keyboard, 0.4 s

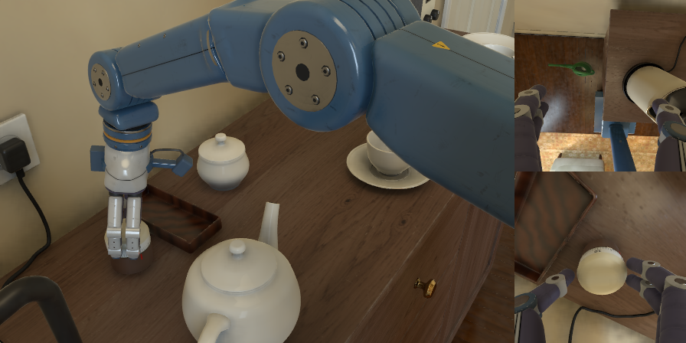R -201 503 595, -16 99 -2, 10 -1 -99, 64, tips 0 -41 146, 12 40 147, -12 40 146. L -443 260 153, -2 100 1, 60 0 80, 126, tips 0 75 145, 12 -74 147, -12 -74 147. Camera 560, -2 57 82, 100 4 0

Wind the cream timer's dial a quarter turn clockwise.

R> f1 x25 thumb 0 27 -8 index 0 -21 -5 middle 0 -21 -5
